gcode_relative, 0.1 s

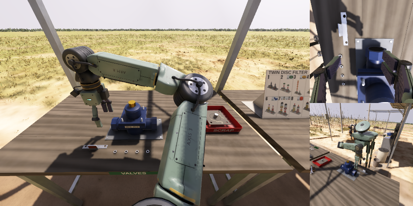R 591 226 143, 0 -1 -100, 100 0 0, 87. Base. Camera 244 -1 464, 81 -1 -58, -1 -100 0

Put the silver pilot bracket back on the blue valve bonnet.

G91 G1 X-16.3 Y13.0 Z-16.4
